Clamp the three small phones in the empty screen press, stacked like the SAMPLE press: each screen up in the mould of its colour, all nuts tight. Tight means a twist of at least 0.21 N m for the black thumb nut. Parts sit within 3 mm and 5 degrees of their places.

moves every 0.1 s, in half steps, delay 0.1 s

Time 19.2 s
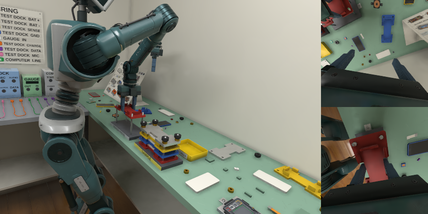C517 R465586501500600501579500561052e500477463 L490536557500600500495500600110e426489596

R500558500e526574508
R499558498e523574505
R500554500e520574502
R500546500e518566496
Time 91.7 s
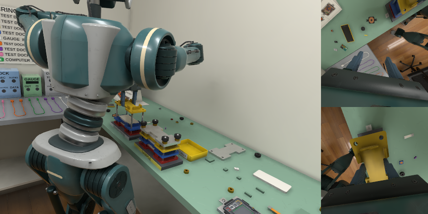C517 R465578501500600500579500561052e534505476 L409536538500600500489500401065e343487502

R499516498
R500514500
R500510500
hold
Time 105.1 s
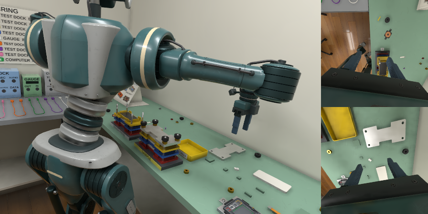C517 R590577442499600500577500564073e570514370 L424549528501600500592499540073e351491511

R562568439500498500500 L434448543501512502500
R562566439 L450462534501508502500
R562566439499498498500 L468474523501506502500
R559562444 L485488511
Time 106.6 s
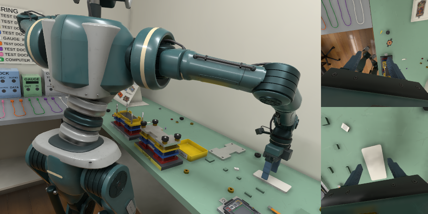C517 R614605418500600500575500566073e569514370 L409536538500600500595500531073e343493504

R502524499
R502526499 L500500500
R501522497
R502512499
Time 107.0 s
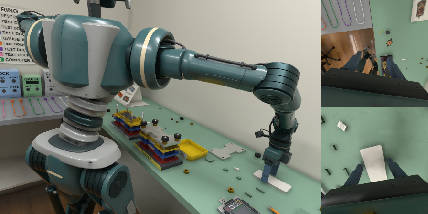C517 R614609418500600500575500566073e571514372 L409536538500600500595500531073e343493504

hold
R500500500
R500500500500500500460
R500500500500500500460
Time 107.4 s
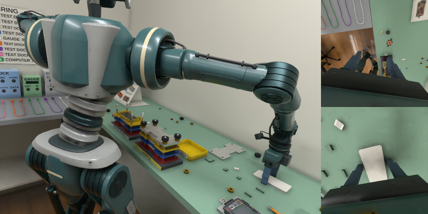C517 R614611418500600500575500566073e571514373 L409536538500600500595500531073e343493504

R500500500500500500460
R500500500500500500460
R500500500500500500490
R500500500500500500490
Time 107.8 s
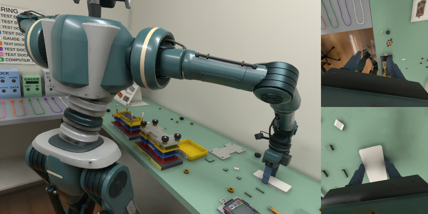C517 R614611418500600500575500566056e571514373 L409536538500600500595500531073e343493504

R500500500500500500490
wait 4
R498480501500498500500
R491460505500494500500
R462450519500478500500
R432450536500460500500
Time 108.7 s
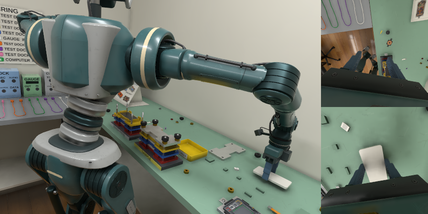C517 R613605419500600500573500569056e570514371 L409536538500600500595500531073e343493504

R408456548500444500500
R394464555500436500500
R387468559500432500500
R385468560500432500500
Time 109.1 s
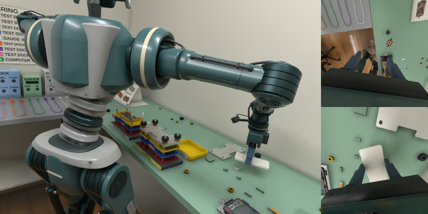C517 R593597429500600500538500592056e567513365 L409536538500600500595500531073e343493504

R388468556501434502500
R385468560499432503500
R389468558498432501500
R387466559500432500500
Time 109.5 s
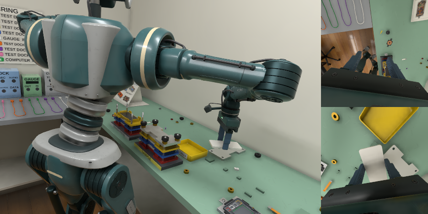C517 R569590442500600500489500599056e569512369 L409536538500600500595500531073e343493504

R388468556501434502500
R386468557501432502500
R389468558500432500500
R389466558500434500500e522486628 Le500500500
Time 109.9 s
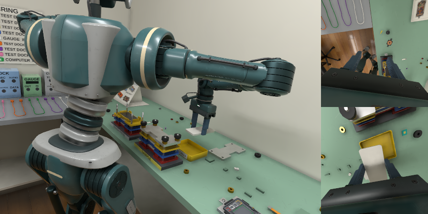C517 R546583454500600500443500582056e575512385 L409536538500600500595500531073e343493504

R387466559500432500500e512480642
R389466558500434500500e496478647
R386468557501432502500e479476651
R391468558501434502500
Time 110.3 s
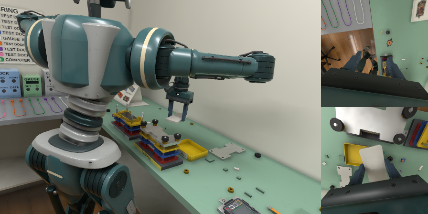C517 R522576467500600500411500545056e578509414 L409536538500600500595500531073e343493504

R389466558500432500500
R389468558500434500500
R389468558501434502500
R387468559501432502500
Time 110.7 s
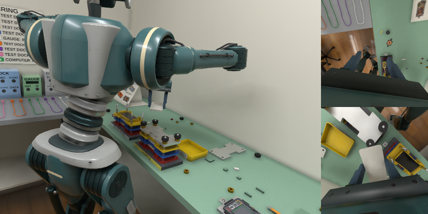C517 R498569480500600500400500497056e568504445 L409536538500600500595500531073e343492504

R389470558502432499500e408482598
R391480558503434501500e404486585
R410524547501446502500e420510563
R434570537501460502500 Le499498498
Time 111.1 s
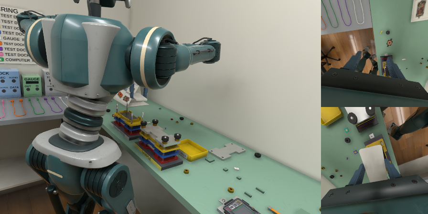C517 R475564492500600500413500450056e548501467 L409536538500600500595500531073e343492504

R467592520503480501500
R490590508503494501500
R502574499
R503548501500500500500
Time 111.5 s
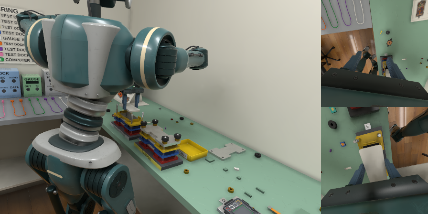C517 R469582496500600500421500439056e539509474 L409536538500600500595500531073e343492504

R502524499
hold
R502500499
hold
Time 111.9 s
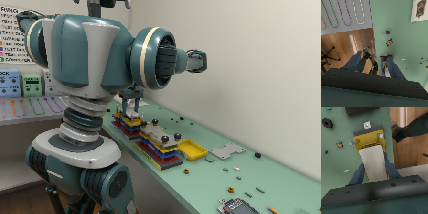C517 R469587496500600500421500439056e538513474 L409536538500600500595500531073e343492504

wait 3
R500508500
R501518502
R500520500499500498500
R500516500
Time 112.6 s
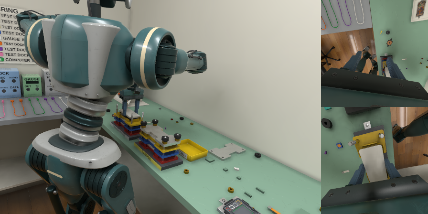C517 R469589496500600500421500439056e538514474 L409536538500600500595500531073e343492504

R500508500
hold
hold
R500500500500500500514
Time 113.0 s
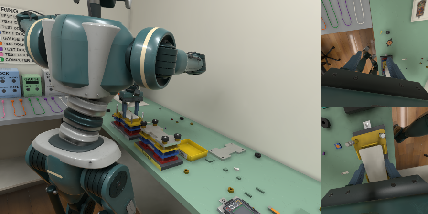C517 R469591496501600500421500439056e538515474 L409536538500600500595500531073e343492504

hold
hold
hold
hold
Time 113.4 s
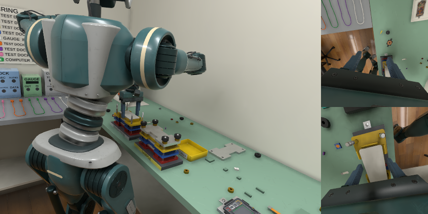C517 R469591496501600500421500439070e538515474 L409536538500600500595500531073e343492504

hold
R502480499
R506458498500502500500
R523434494500510500500
R548428486500518500497
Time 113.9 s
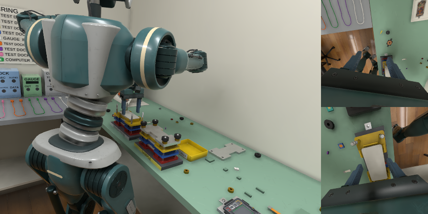C517 R470585495501600500420500440070e539513474 L409536538500600500595500531073e343492504

R583444478500532500500
R609472472500542500500
R620492468498546501500
R624502467498546501500
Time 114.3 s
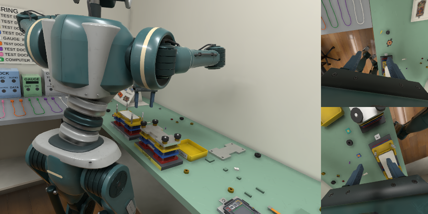C517 R488575491500600500408500461067e553506463 L409536538500600500595500531073e343492504

R626506468500548500500
R625510469500548500500
R622516468500546500500
R622522468499546498500
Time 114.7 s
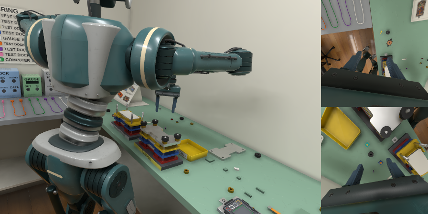C517 R515577483499600500400499495067e571507439 L409536538500600500595500531073e343492504

R622526468499546498500e530506393
R621532470500546500500
R617536471500546500500
R618542469499544498500
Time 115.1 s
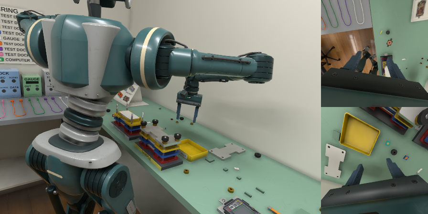C517 R541583476499600500404499529067e578509416 L409536538500600500595500531073e343492504

R617546471499544498500
R615550472500544500500
R614550470500544500500
R613550471500542500500
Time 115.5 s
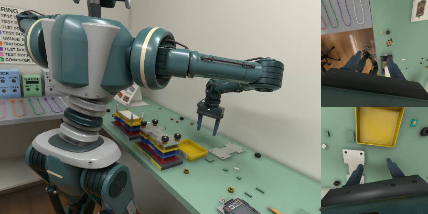C517 R565593470499600500419500558067e578512401 L409536538500600500595500531073e343492504

R601544475500538500500
R585538478501532497500
R554532486501520497500
R525528494500510500500
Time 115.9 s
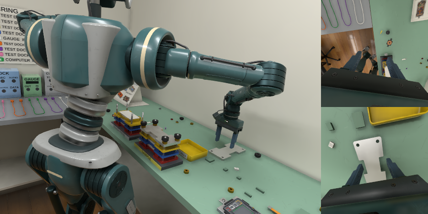C517 R585602464500600500437500578067e578514397 L409536538500600500595500531073e343492504

R508518499
hold
hold
hold
hold
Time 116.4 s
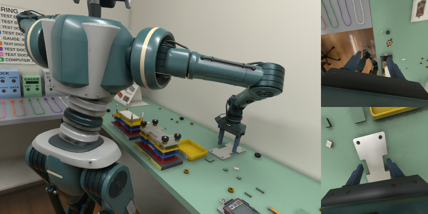C517 R586605464499600500438500579067e578515398 L409536538500600500595500531073e343492504

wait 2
R500512500e501498510
R500526500e501502516
R501530502e501506516
R500526500e501504508
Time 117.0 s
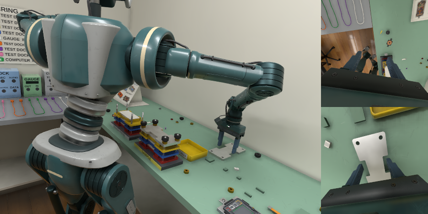C517 R586607464499600500438500579067e578515399 L409536538500600500595500531073e343492504

R501514502
hold
R500500500499500498500
R499500498499500498460
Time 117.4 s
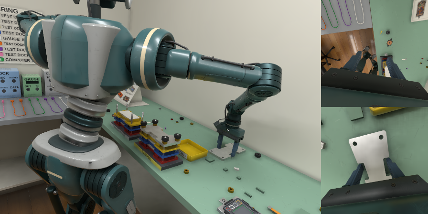C517 R587611464499600500438500579067e578516401 L409536538500600500595500531073e343492504

R499500498500500500460
R500500500500500500460
R500500500500500500460
R500500500500500500490
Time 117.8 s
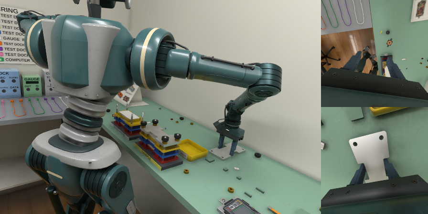C517 R586611464500600500438500579052e578516401 L409536538500600500595500531073e343492504

R500500500500500500490
R500500500500500500490
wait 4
R498478501
R494452502500498500500
R473424509502490499500
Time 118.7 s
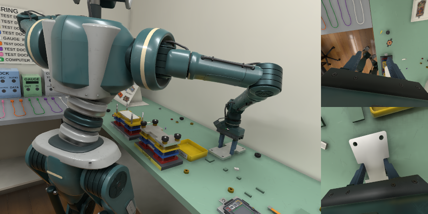C517 R586608464500600500438500578052e578515400 L409536538500600500595500531073e343492504

R442410515502478499500
R409422524500466500500
R384442531498456501500
R372454534500450500500
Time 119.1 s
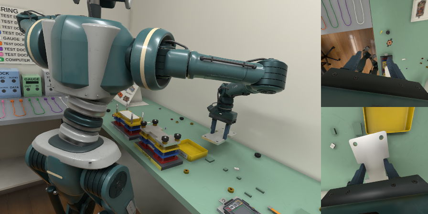C517 R572592467500600500425500566052e578512396 L409536538500600500595500531073e343492504

R370456533500450500500e505488558
R369458531500450500500e501486571
R370458533500450500500e494482589
R372460532500452500500
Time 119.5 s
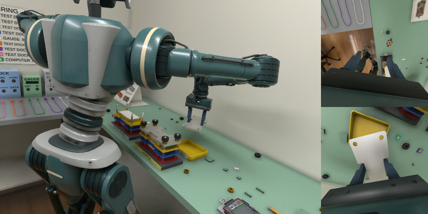C517 R545583475501600500406501534052e578510408 L409536538500600500595500531073e343492504

R372458532500452500500
R372458532501450502500
R372460532501450502500
R368468534500450500500e442476623
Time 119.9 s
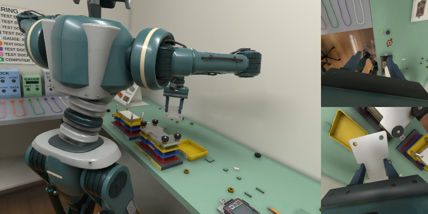C517 R518575482500600500400500498052e574507430 L409536538500600500595500531073e343492504

R368478534500450500500e429480621
R370494533500450500500e416494615
R372510532501452502500e410508602
R381520529501456502500e407514588
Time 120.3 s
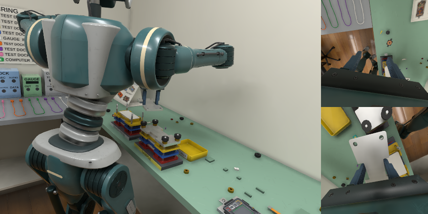C517 R490572490501600499407501462052e559504456 L409536538500600500595500531073e343492504

R397522526501460502500
R427520520503472501500
R458520512503484501500
R484508508
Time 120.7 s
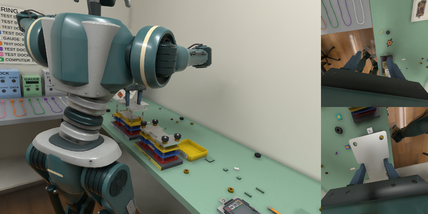C517 R471576494501600500420500440052e542507472 L409536538500600500595500531073e343491504

hold
R503498501500500500500
hold
hold
hold
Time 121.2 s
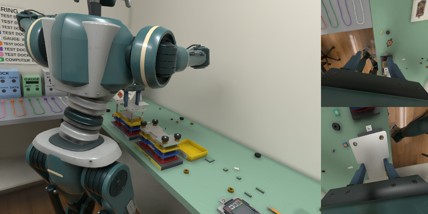C517 R470577495500600500421500439052e540508473 L409536538500600500595500531073e343491504

hold
R500504500 Le502508499
R500508500
R500512500
R500512500
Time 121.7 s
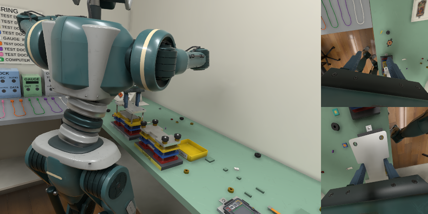C517 R470579495500600500421500439052e540510473 L409536538500600500595500531073e343493504

R499518498
R500516500
hold
hold
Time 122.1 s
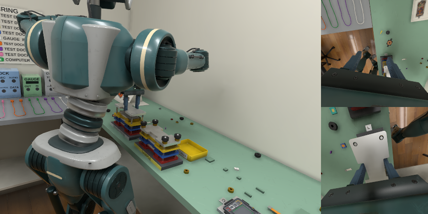C517 R470582495500600500421500439052e540511473 L409536538500600500595500531073e343492504

hold
R500516500
R500530500
R500530500
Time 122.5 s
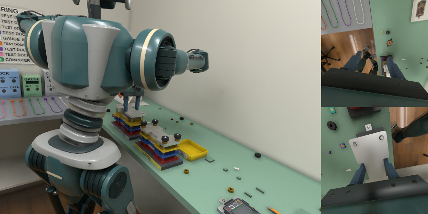C517 R470585495500600500421500439052e540512473 L409536538500600500595500531073e343492504

R500520500
hold
R500502500
hold
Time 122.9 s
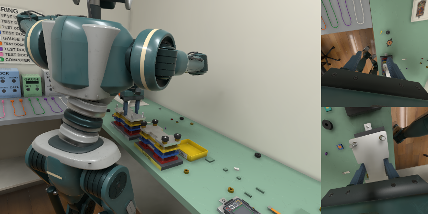C517 R470589495500600500421500439052e539515473 L409536538500600500595500531073e343492504

hold
R500502500500500500513
hold
hold
hold
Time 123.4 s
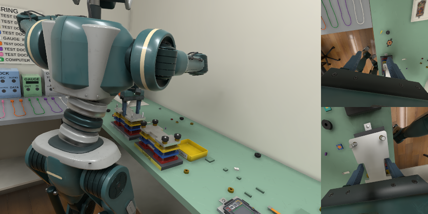C517 R470589495500600500421500439065e539515473 L409536538500600500595500531073e343492504

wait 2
R500478500
R506454498
R529438486500506500500
R558436472500512500471
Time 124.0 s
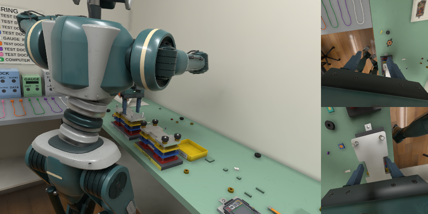C517 R470584495500600500421500439065e540513473 L409536538500600500595500531073e343492504

R589460457500520500500
R609488447500524500500
R619502441498526501500
R620506443498526501500
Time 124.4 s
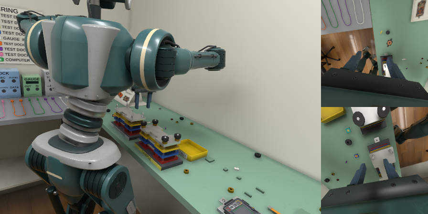C517 R487575486500600501414500450046e557507460 L409536538500600500595500531073e343492504

R622506442500528500500e580498368
R620506443499526498500e569496359
R620506443499526498500
R620508443497526499500
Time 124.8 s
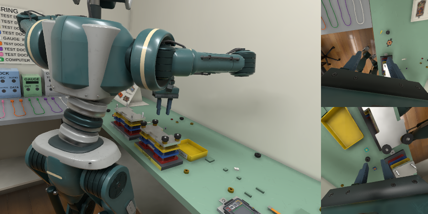C517 R513576474499600501406500467036e574507432 L409536538500600500595500531073e343492504

R619506441500528500500
R621506438500530500500
R618508437499534498500
R618510435499538498500
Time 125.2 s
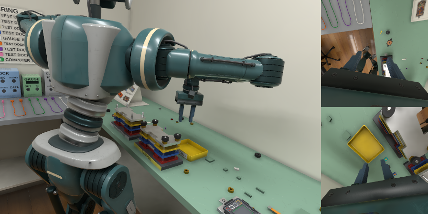C517 R538578461499600501401499487036e578510398 L409536538500600500595500531073e343492504

R614510432499544498500
R613510428497550499500e457516396
R612510426498556501500
R608510426500558500500
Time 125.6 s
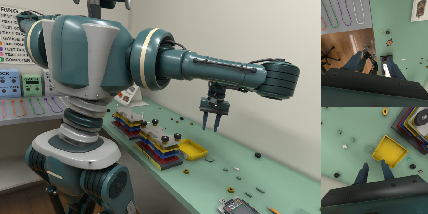C517 R562580446500600500402500519036e571513373 L409536538500600500595500531073e343492504

R608512419499562498500
R606514420499566498500e464510451
R604514421500568500500e470512461
R605514418500568500500e479510475
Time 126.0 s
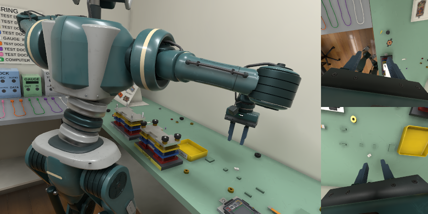C517 R584582430500600500420499560036e562515359 L409536538500600500595500531073e343492504

R605512416497568499500e486504484
R605512418499568498500e497504497
R605514418499568498500e503502503
R605514418499566498500e513498515
